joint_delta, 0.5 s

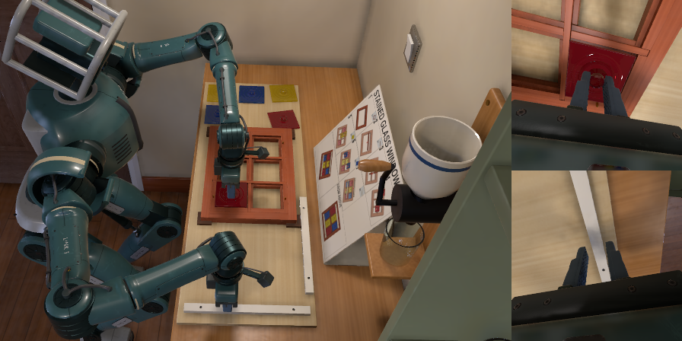R joints 112 76 -110 107 -85 89 -150, 411 -391 65, 0 0 -100, 0 -100 0, 28. L joints 108 4 -108 92 108 -74 82, 405 -53 54, 0 0 -100, 0 -100 0, 20. Torso joints 252. Base. Camera 438 -934 1118, 2 67 -74, 100 1 4

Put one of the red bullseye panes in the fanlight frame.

L494497498495498502499480 B500500500
